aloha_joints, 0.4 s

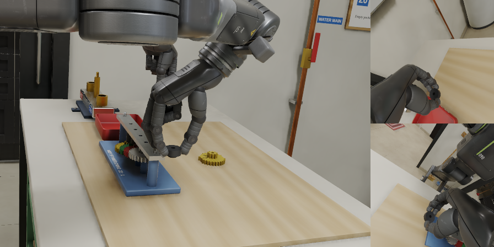R joints 98 33 -101 75 125 -108 -128, 441 -199 123, 1 0 -100, -99 12 -1, 18, tips 15 30 124, 24 63 126, 6 62 126, -10 41 57, -21 40 52. L joints 111 25 -117 91 74 -89 119, 551 184 128, 0 0 -100, -58 -81 0, 17, tips 14 -28 125, 25 -59 126, 7 -62 125, -10 -41 57, -22 -41 52. Torso joints 299. Base. Camera 194 -827 355, 37 89 -28, 93 -36 10
[1.943, 0.443, -2.039, 1.595, 1.293, -1.553, 2.085, 0.18, 0.014, -0.028, 0.125, 0.025, -0.059, 0.126, 0.007, -0.062, 0.125, -0.010, -0.041, 0.057, -0.022, -0.041, 0.052, 1.718, 0.568, -1.757, 1.315, 2.185, -1.888, -2.236, 0.19, 0.015, 0.030, 0.124, 0.024, 0.063, 0.126, 0.006, 0.062, 0.126, -0.010, 0.041, 0.057, -0.021, 0.040, 0.052, 0.299, 0.000, 0.000, 0.000]

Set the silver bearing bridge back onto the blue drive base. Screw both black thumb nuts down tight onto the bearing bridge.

[1.975, 0.290, -1.994, 1.684, 1.550, -1.781, 2.561, 0.02, 0.018, -0.052, 0.117, 0.022, -0.047, 0.121, 0.006, -0.052, 0.121, -0.010, -0.043, 0.055, -0.022, -0.041, 0.052, 1.795, 0.340, -1.849, 1.265, 2.229, -1.910, -2.391, 0.03, 0.017, 0.051, 0.117, 0.022, 0.051, 0.122, 0.006, 0.051, 0.121, -0.010, 0.042, 0.056, -0.021, 0.041, 0.052, 0.299, 0.000, 0.000, 0.000]
